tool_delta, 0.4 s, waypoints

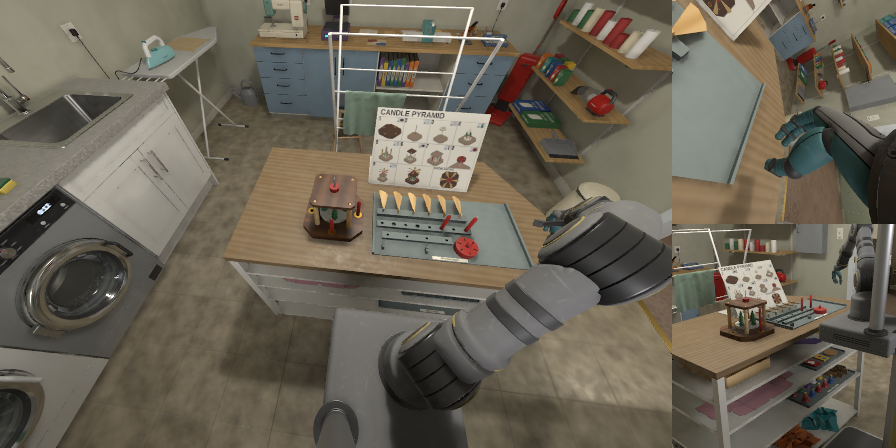R 628 556 360, 21 97 -13, 51 0 86, 28, tips 12 19 105, 20 59 105, 6 60 105. Base. Camera 709, 0 81 58, 100 0 0

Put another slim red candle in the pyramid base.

R501500499500500500501t500500500i500500500m500500500 B519595498
